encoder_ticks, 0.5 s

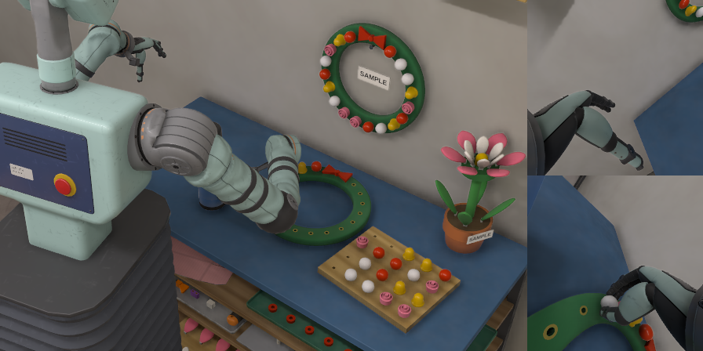R joints 28 30 -27 75 52 -47 -1, 558 -214 732, 15 -2 -99, 84 53 11, 18, tips 13 21 104, 20 51 105, 6 53 105. L joints 36 17 -12 108 41 -97 47, 570 147 971, 25 -5 -97, -95 16 -26, 81, tips 13 10 103, 18 -89 104, 3 -90 105. Torso joints 272. Base. Camera -930 -814 2021, 72 31 -63, 39 -92 0
2366,2385,1746,2898,2642,1517,2031,18,13,21,104,20,51,105,6,53,105,2455,2238,1916,3273,2512,947,2584,81,13,10,103,18,-89,104,3,-90,105,272,0,0,2048

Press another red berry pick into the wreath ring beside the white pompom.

2299,2429,1813,3053,2589,1405,2199,50,13,7,104,20,70,105,6,70,105,2455,2238,1916,3274,2512,946,2584,81,13,10,103,18,-89,104,3,-90,105,272,0,0,2048
